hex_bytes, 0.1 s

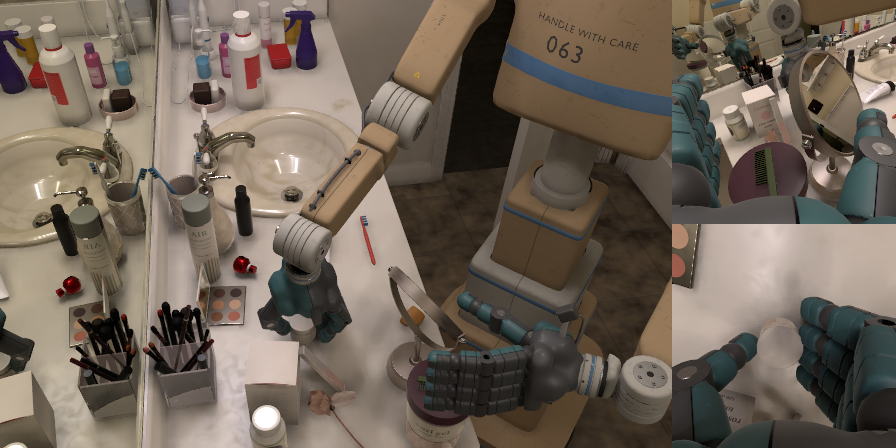R -49 990 758, -2 98 19, 94 -5 34, 43, tips 0 -41 180, 43 27 183, 14 27 183, -14 27 183, -43 27 183. L 196 820 588, -92 9 37, 38 16 91, 156, tips 0 97 180, 43 -93 183, 14 -93 183, -14 -93 183, -43 -93 183. Camera 1039, 1 70 72, 100 -1 0

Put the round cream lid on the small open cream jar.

813809801800800800D28800800800800800800800800800800800800800800800800800800800800800000800800800800800800800800800800800800800800800
